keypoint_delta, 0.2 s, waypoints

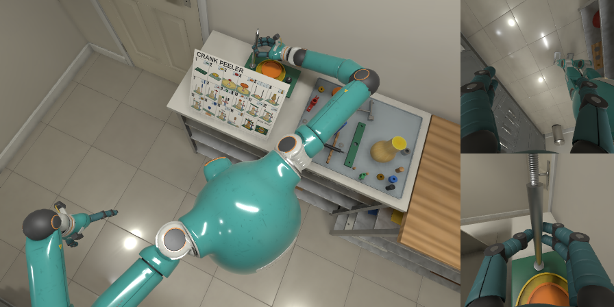R 122 956 819, -75 35 56, 59 -1 81, 9, tips 0 -13 145, 12 12 146, -12 13 146. L -443 854 19, 0 100 0, 80 0 60, 126, tips 0 75 145, 12 -74 147, -12 -74 147. Base. Camera 1131, 0 95 30, 100 0 0

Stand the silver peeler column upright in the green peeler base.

R500506500506497509496498495t500524487i500482492m500479490 L500500499500500502500500502 B500500500
